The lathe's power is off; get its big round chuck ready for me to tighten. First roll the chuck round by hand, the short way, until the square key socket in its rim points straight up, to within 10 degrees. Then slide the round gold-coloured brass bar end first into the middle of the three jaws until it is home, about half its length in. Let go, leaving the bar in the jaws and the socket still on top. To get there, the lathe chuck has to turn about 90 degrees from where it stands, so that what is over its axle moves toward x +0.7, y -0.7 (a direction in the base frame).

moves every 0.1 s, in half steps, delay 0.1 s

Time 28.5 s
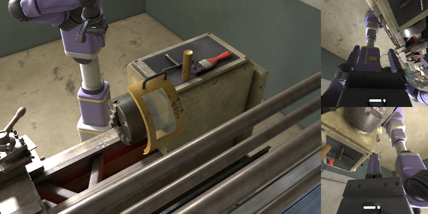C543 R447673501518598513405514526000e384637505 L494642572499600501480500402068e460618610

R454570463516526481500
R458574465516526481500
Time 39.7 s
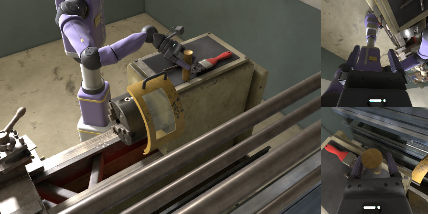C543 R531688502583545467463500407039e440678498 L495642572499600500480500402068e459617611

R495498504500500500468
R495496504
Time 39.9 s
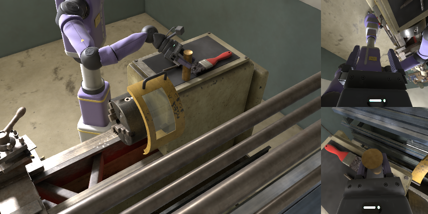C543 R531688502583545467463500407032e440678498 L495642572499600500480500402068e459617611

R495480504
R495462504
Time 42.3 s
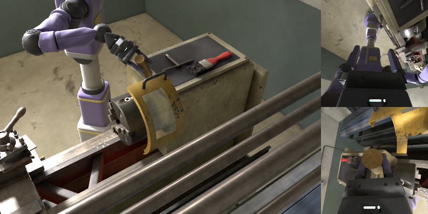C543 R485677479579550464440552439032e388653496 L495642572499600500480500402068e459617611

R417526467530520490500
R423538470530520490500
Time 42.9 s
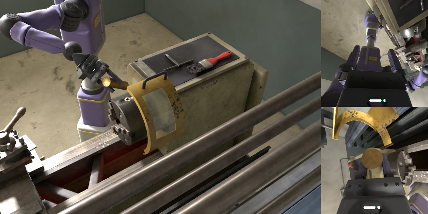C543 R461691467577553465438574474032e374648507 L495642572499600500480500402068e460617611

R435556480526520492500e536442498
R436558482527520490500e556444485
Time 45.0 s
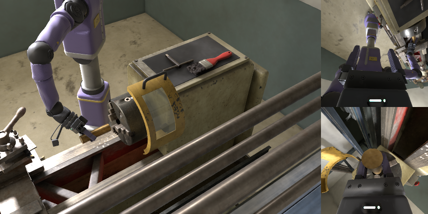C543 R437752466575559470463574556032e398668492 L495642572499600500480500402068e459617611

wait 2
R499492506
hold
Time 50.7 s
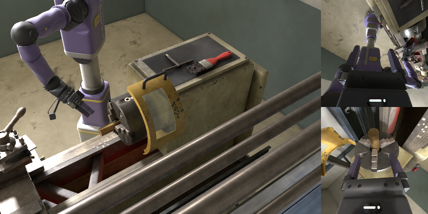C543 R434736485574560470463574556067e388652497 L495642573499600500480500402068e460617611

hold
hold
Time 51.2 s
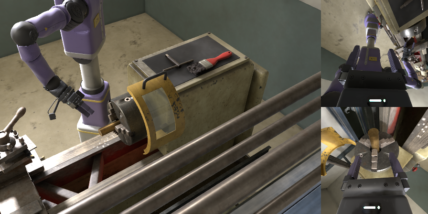C543 R434736485574560470463574556067e388652497 L495642573499600500480500402068e460617611

done
